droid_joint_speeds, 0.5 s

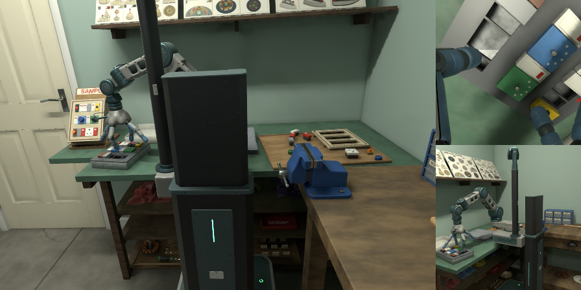R joints -9 -75 37 85 -1 61 100, 265 462 96, -1 -5 -100, 97 -26 0, 86, tips 0 -52 157, 124 0 138, 0 53 157, -124 0 138. Torso joints 578. Base. Camera -894 -100 539, 92 10 -37, 8 -100 -6

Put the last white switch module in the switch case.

[0.59, -0.24, -0.41, 0.67, 0.02, -0.28, -0.17, 0.46, 0.000, 0.000, 0.000, 0.000, 0.000, 0.000, 0.000, 0.000, 0.000, 0.000, 0.000, 0.000, 0.000, 0.000, 0.000, 0.000]
